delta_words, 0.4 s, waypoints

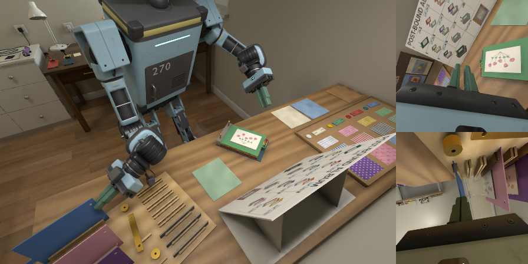R -298 502 242, -68 36 -63, 67 -1 -74, 1. L 245 417 588, 24 54 -81, -51 78 37, 10. Base. Camera 600, -2 69 73, 100 3 0

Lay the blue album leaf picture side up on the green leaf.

R right 24 up 47 away 24 tipaway 3 ccw 6 tipleft 1 close 1 L right 0 B500500500
